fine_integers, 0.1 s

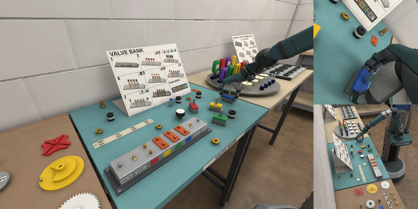R 66 -557 31, -9 -1 -100, 11 -99 0, 48, tips 15 13 124, 21 76 126, 4 76 125. Base. Camera 746 -176 360, -47 -74 -47, -84 54 -2
6648,-55690,3050,31338,1672,-1340,4839,1547,1290,12430,2116,7632,12564,409,7626,12541,0,0,0

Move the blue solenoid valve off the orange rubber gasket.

6636,-55677,2979,31352,1688,-1308,5480,1549,889,12428,2113,8036,12560,409,8033,12537,3,1,1
